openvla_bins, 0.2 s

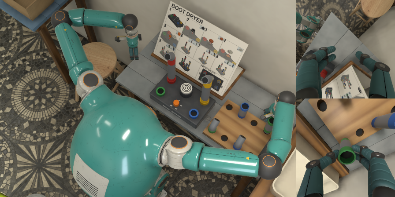R 556 108 1664, 6 44 90, -38 -82 43, 28, tips 0 -22 144, 12 23 146, -12 23 146. L -66 -234 1853, 6 45 89, -2 -89 45, 50, tips 0 34 145, 12 -33 146, -12 -33 147. Base. Camera 1701, -6 -44 -89

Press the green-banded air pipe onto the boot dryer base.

112 118 101 128 128 128 27 128 128 128 128 128 128 128 128 128 128 128 128 128 128 128 101 128 128 128 128 128 128 128 128 128 128 128 128
